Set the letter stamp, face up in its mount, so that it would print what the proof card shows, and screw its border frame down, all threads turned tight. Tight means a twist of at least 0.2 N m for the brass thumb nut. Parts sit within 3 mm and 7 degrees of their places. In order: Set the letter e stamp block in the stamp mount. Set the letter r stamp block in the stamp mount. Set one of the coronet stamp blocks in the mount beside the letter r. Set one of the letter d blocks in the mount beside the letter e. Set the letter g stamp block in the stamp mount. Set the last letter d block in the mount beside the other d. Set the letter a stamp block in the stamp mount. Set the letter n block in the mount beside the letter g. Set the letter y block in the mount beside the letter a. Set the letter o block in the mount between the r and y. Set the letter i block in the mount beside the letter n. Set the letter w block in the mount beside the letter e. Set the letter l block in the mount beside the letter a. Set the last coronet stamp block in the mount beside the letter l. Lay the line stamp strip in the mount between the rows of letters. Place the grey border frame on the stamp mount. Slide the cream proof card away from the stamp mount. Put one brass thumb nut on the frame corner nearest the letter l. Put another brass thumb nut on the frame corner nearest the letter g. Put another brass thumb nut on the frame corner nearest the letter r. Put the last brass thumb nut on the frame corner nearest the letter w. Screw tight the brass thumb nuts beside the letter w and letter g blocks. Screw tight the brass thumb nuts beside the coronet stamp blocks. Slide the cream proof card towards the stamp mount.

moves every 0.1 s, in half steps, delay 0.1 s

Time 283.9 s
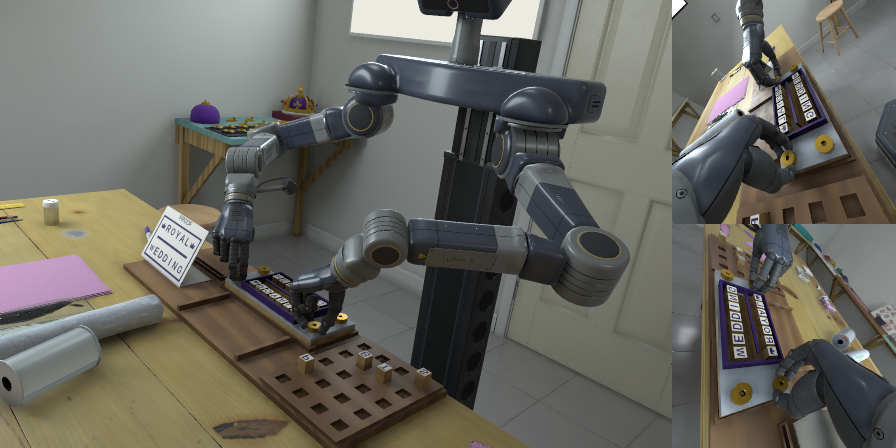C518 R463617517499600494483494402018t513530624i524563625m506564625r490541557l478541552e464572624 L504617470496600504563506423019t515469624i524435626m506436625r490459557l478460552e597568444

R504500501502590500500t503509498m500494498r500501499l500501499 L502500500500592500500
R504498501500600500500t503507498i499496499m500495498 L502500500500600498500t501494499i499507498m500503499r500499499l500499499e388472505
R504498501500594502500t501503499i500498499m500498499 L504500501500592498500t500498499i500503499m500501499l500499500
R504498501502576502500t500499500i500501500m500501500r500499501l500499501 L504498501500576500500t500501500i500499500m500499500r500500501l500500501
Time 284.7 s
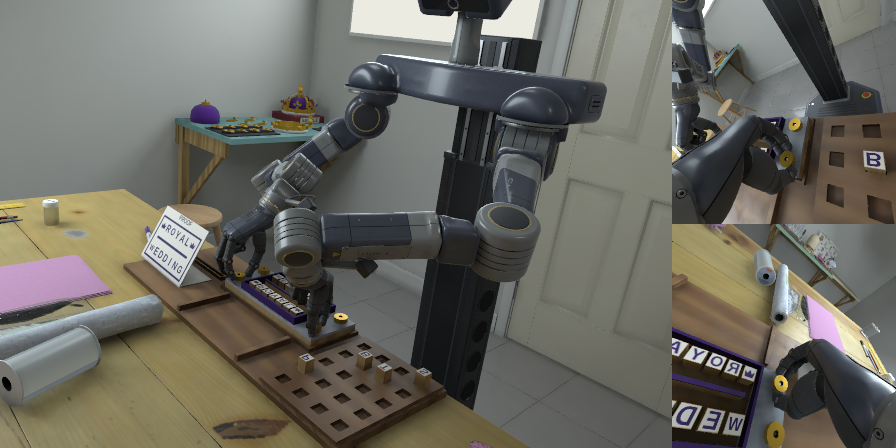C518 R464617517495600497413494451024t514528624i524566625m506568625r490541557l478541552e470591604 L504617470502600506480506402025t515472624i524432626m506433625r490459558l478460552e569563447

R502500500502496500500t500499500 L500498500500496500500i500498500
R500500502500476500500t501499500i500501500r500500503l500500502 L500500500500470500500t500501500i499500500r500501504l501500502e528502491
R500500502500450500500t501499500l500500503 L502500502500440502500
R502498502500424500500t501499501r500499504e487450577 L506498503500412502500m501500500r500500504
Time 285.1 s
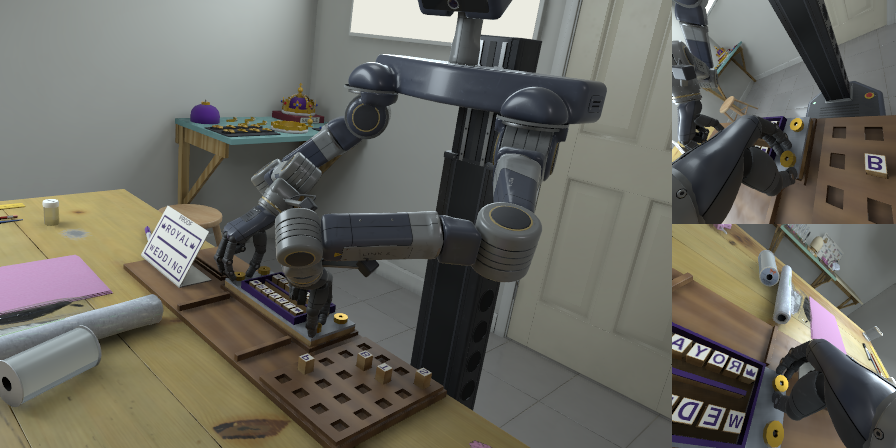C518 R463617517495600496420494441025t514527624i524567625m506568625r490541559l478541553e470589610 L504617470501600506495506400027t515473624i524431626m506432625r490460559l478460553e576564445

R502500502500406500500r500500504 L506498503500394500500r500500502l500500502
R499500504500406500500r500500502l500500502 L504500503500396500500r500500502e608522500
R497500504500414500500t500499500r500500502 L502502502500406500500
R495500503498420498500t499498500 L502502502500412500500l500500501e574502505
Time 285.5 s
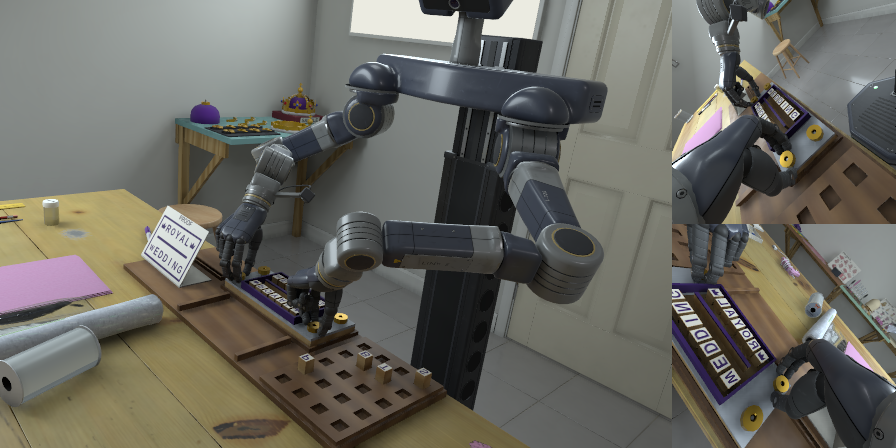C518 R464617517498600495473495404026t515527624i524568625m506568625r490540563l478541556e464572623 L504617471497600504564505423027t515473624i523431626m507432625r490460563l478460556e599569444

R496500501498424498500e478460496 L502500502500416500500
R498500500498426500500l501498502 L502500502500418500500e540522515
R500500500498428500500t499498500r500500501 L501498504500420502500l500501501
R500496500498428500500t500499500l501499502 L501498504500420502500
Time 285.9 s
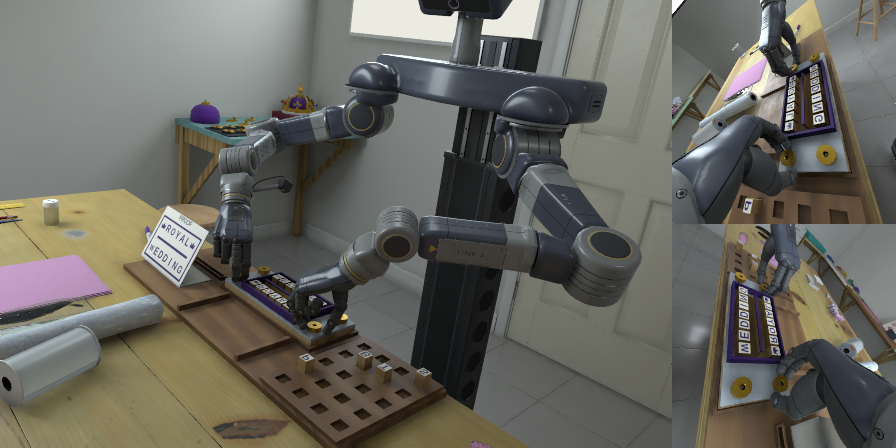C518 R463618517501600495529495404027t515526624i524568625m506568625r490540564l478540557e460566620 L504618471495600502597505475027t515473624i523431626m507432625r490460563l478460556e608572447

R500496500500428500500r500500502 L501498504500420500500t500501500r500500501
R500498498500420500500t500501500e474494427 L499498504500420500500t502499500l501500501
R500502498500408500500l500500501 L499498504500422500500t505498500
R500502500500408500500t500505500i500496500m500495500e475480398 L500500500498440500500t502500501i500506500m500504501r500500502l501500502
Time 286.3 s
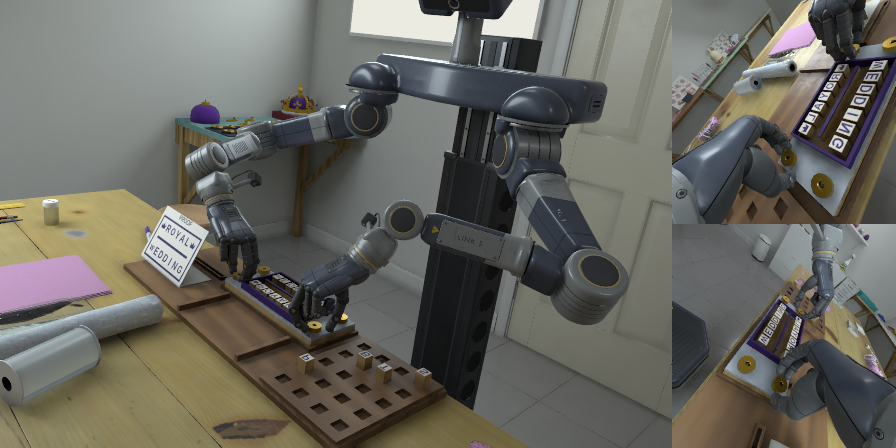C518 R463617517504600496577494436027t515525624i524568625m506567625r490540566l479539559e455566605 L504617471494600499594506534029t514475624i523431626m507432625r490460564l479461558e603584453

R502500500502422500500 L502500500498470500500
R502500500502458500500t500505500i500496500 L502500498498502498500i500506500m500505500
R502500500502506500500t500501500i500501500m500499500 L504502501500528498500t500495499i500502499m500501499
R502500502500544502500t501506499i499499500m500498499r500500499l500500499e506508548 L504500501500550498500t500491498i500503499m500503498r500499498l500500499
